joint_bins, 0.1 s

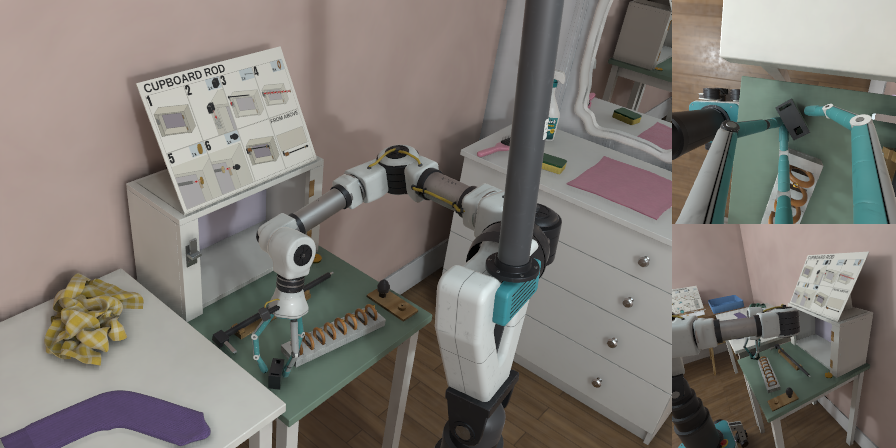R joints 92 20 -101 99 -86 68 -75, 420 105 31, -13 20 -97, 87 -45 -20, 25, tips 0 -7 200, 37 21 200, -6 3 199. Torso joints 266. Base. Camera -282 939 1133, 49 -68 -54, -79 -61 7

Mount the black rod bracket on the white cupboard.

128 128 128 128 128 128 128 6 128 128 128 128 128 128 128 128 128 128 128 128 128
